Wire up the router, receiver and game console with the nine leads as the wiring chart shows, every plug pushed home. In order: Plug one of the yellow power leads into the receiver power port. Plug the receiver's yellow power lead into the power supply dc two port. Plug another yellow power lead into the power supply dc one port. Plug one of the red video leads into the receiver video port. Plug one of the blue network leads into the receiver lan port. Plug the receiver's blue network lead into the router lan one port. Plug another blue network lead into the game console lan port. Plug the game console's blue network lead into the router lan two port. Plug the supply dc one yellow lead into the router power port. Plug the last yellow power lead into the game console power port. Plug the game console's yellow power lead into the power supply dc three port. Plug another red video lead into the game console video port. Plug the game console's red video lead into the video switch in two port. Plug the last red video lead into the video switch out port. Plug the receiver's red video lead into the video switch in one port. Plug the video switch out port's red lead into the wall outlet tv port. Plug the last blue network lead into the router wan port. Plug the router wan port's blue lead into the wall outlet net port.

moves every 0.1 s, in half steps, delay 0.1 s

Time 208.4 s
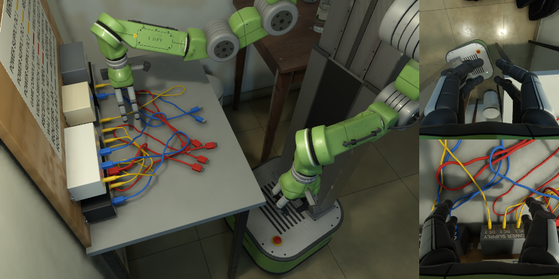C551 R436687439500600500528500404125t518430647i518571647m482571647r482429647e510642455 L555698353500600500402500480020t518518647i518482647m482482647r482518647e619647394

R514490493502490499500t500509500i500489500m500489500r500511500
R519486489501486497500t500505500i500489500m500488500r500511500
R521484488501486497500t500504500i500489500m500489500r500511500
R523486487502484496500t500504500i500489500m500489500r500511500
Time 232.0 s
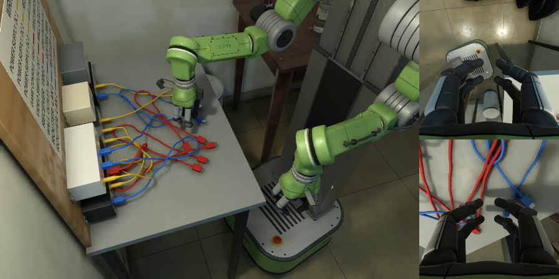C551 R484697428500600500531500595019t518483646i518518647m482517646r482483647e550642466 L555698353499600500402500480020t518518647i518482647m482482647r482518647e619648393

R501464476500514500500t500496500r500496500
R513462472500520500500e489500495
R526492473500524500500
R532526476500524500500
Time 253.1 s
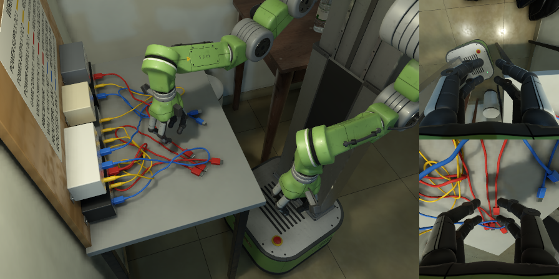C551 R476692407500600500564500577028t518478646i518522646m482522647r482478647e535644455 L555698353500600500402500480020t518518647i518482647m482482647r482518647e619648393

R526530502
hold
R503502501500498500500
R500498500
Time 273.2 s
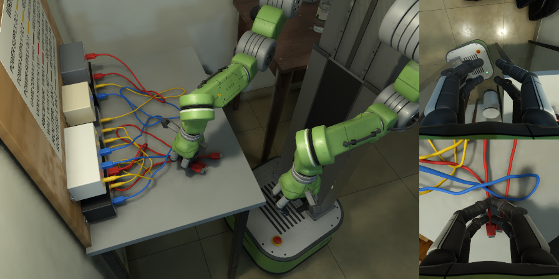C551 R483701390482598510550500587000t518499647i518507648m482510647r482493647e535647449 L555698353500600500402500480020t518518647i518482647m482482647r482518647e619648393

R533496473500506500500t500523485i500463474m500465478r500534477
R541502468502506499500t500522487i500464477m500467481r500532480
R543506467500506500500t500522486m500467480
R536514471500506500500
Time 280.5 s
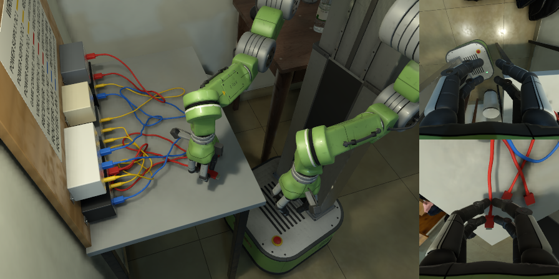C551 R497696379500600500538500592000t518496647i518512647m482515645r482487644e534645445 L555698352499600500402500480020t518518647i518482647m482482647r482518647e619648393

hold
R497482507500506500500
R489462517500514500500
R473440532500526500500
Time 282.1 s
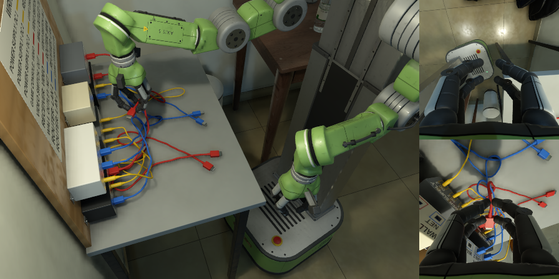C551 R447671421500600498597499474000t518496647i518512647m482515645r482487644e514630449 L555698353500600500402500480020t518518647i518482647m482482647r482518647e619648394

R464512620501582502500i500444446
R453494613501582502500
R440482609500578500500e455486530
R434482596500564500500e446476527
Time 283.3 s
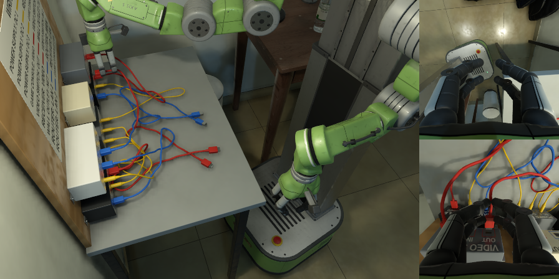C551 R419674463498600498538499408000t518496647i518512647m482515645r482487644e494630463 L555698353500600500402500480020t518518647i518482647m482482647r482518647e619648394

hold
R502498499
hold
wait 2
R504498499
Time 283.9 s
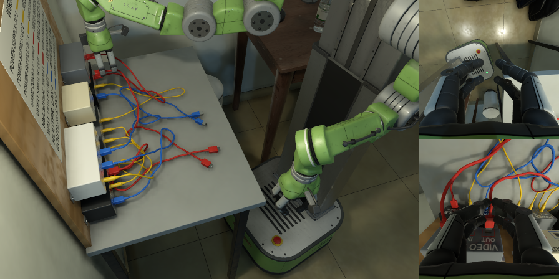C551 R419674462498600498538499407000t518496647i518512647m482515645r482487644e495630463 L555698353500600500402500480020t518518647i518482647m482482647r482518647e619648394

hold
hold
hold
R500498500
R497498499
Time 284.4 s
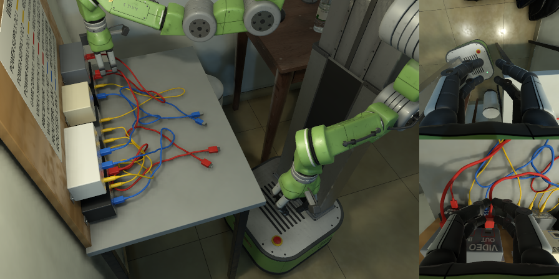C551 R419674462498600498538499407000t518496647i518512647m482515645r482487644e495630463 L555698353500600500402500480020t518518647i518482647m482482647r482518647e619648394

R493498497
R489498495
R488498496500502500500
R488498496
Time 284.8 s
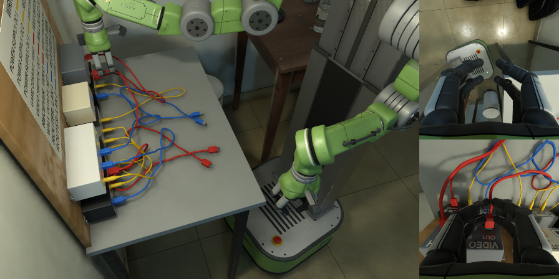C551 R417674462498600498538499407000t518496647i518512647m482515645r482487644e493630463 L555698353500600500402500480020t518518647i518482647m482482647r482518647e619648394

R492498498
R493496497
hold
hold
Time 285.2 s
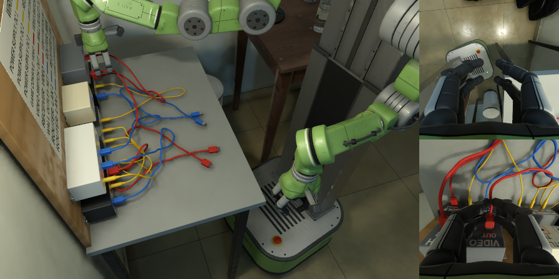C551 R415674461498600498537499407000t518496646i518512647m482515646r482487644e491629463 L555698353499600500402499480020t518518647i518482647m482482647r482518647e619648393

hold
hold
hold
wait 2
R496498498
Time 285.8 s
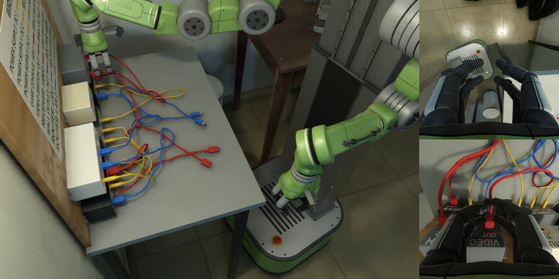C551 R415674461498600498537499407000t518497646i518512647m482515646r482487644e491629462 L555698353499600500402500480020t518518647i518482647m482482647r482518647e619648393

R493498497t501541464
R488496496
R484496494
R483496492
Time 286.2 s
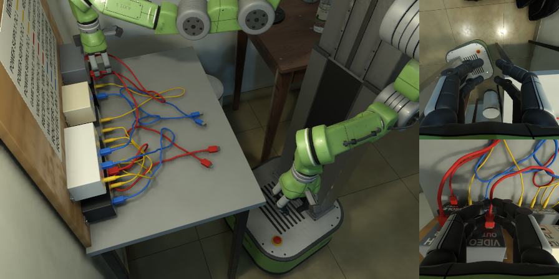C551 R414674461499600498537499407000t518496646i518512647m482515645r482487644e490629462 L555698353499600500402499480020t518518647i518482647m482482647r482518647e619648393

hold
R493498497
R499498498
R503498501
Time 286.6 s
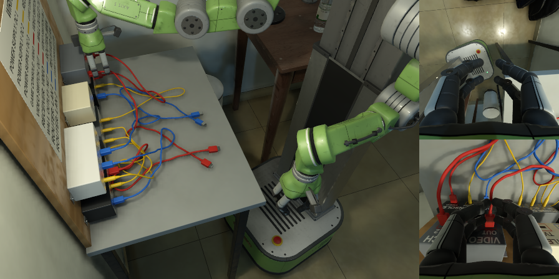C551 R413674461499600498537499407000t518496646i518512647m482515645r482487644e489628462 L555698353499600500402499480020t518518647i518482647m482482647r482518647e619648394

R506498501
hold
hold
hold
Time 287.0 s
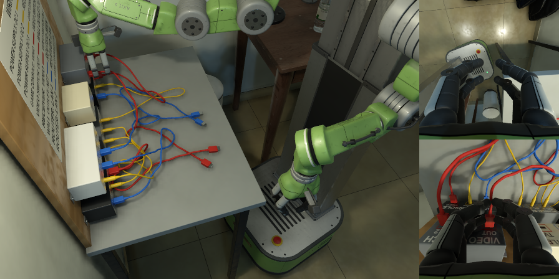C551 R414674461498600498537499407000t518496646i518512647m482515645r482487644e490629462 L555698353500600500402500480020t518518647i518482647m482482647r482518647e619648393

Rt501537469i500447453m500450459r500547462
Rt501518486i500466478m500467481r500530483
Rt501492498i500497496m500495498r500503499
Rt501483500i500510500m500506501r500492502
Rt501482502i500513501m500507501r500492502
Rt500488502i500514502m500507501r500492502
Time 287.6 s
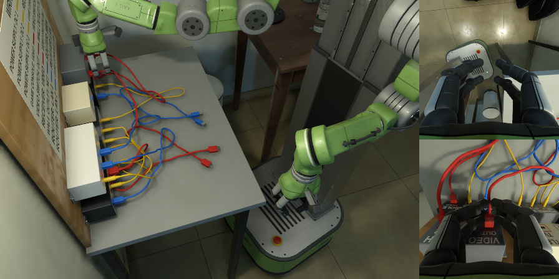C551 R414674461498600498537499407008t518488645i518512645m482517646r482483645e490629462 L555698353500600500402500480020t518518647i518482647m482482647r482518647e619648394

Rt500497501i500505501m500504501r500497501
Rt500501500i500501500m500501500
R504492499i500498500m500499500r500501500
R507484500
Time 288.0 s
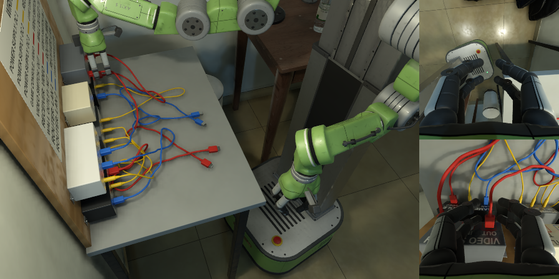C551 R414674461498600498537499407029t519478647i518523647m482523647r482477647e490629462 L555698353500600500402500480020t518518647i518482647m482482647r482518647e619648394

R519474504501498502500
R534464508500496500500
R549464501500484500500
R558472486500464500500
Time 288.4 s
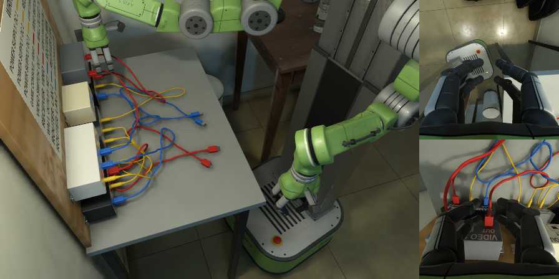C551 R417669462498600499538500408028t519478647i518522647m482522647r482478647e493627463 L555698353500600500402500480020t518518647i518482647m482482647r482518647e619648394

R558484464502438499500
R548492439502414499500
R540500423501400497500
R537506418501396497500
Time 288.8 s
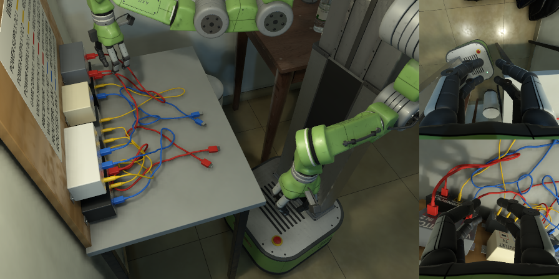C551 R429665455498600498574501433028t519478647i518522647m482522647r482478647e503626460 L555698353500600500402500480020t518518647i518482647m482482647r482518647e619648393

R541512417502396499500
R550518416502396499500e534508475
R556518410500396500500e534514475
R555512406500396500500e528514474
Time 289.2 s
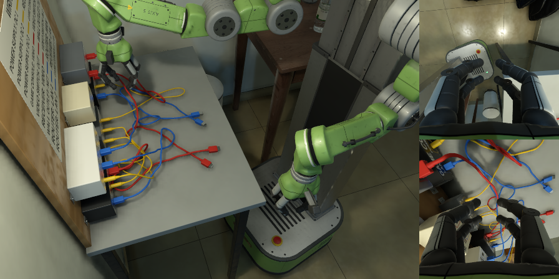C551 R437668437500600499600500505028t519478647i518522647m482522647r482478647e510625454 L555698353500600500402500480020t518518647i518482647m482482647r482518647e619648393

R554502404500398500500e520508472
R554492404500400500500e518502473
R566494422500408500500
R588506451499418498500
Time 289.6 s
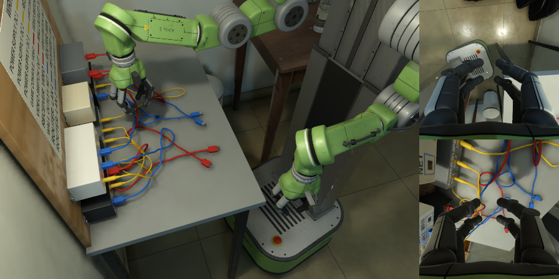C551 R451669413500600501562500579028t519478647i518522647m482522647r482478647e518626448 L555698352500600500402500480020t518518647i518482647m482482647r482518647e619648393

R608524479499430498500
R616542497497440499500
R615558503497448499500
R611568501500450500500
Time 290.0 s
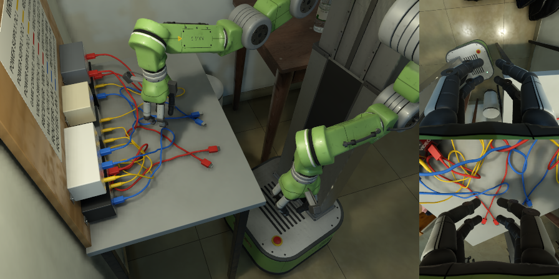C551 R471674409499600500520500598028t519478647i518522647m482522647r482478647e531630453 L555698352500600500402500480020t518518647i518482647m482482647r482518647e619648393

R601576493502458499500
R588580485501470497500
R567572485499482498500
R544554490
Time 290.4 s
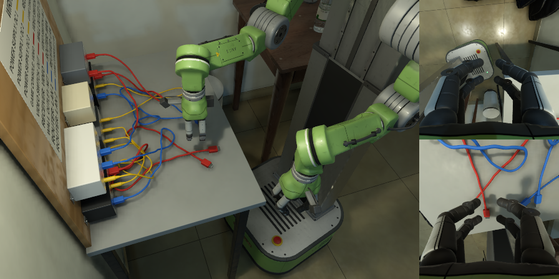C551 R493690407499600501488499599028t519478647i518522647m482522647r482478647e544638463 L555698353499600500402500480020t518518647i518482647m482482647r482518647e619648393

R523534494
hold
hold
hold
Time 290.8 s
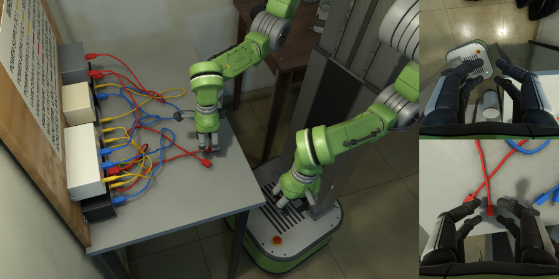C551 R499698405499600500485500599028t519478647i518522647m482522647r482478647e546642466 L555698353499600500402500480020t518518647i518482647m482482647r482518647e619648393

hold
hold
hold
R498502501
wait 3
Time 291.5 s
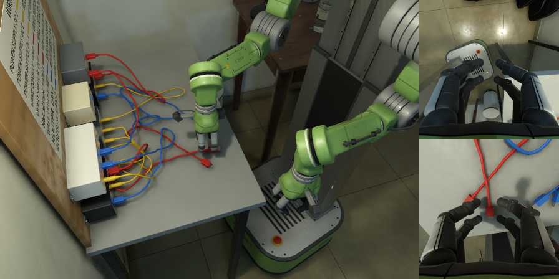C551 R498698405500600500486500599028t519478647i518522647m482522647r482478647e546642465 L555698353499600500402500480020t518518647i518482647m482482647r482518647e619648393

R501506502
R502516503
R502526503
R501532502
R501530502
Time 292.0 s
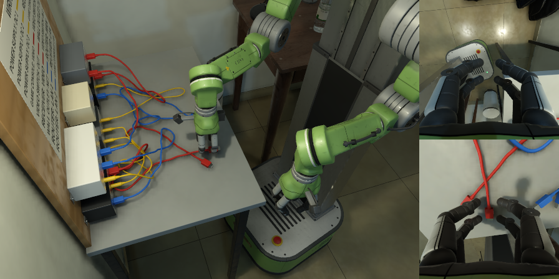C551 R499702406500600500486500599028t519478647i518522647m482522647r482478647e547644466 L555698353499600500402500480020t518518647i518482647m482482647r482518647e619648393

R500526500
R500520500
R503512501
R501506502
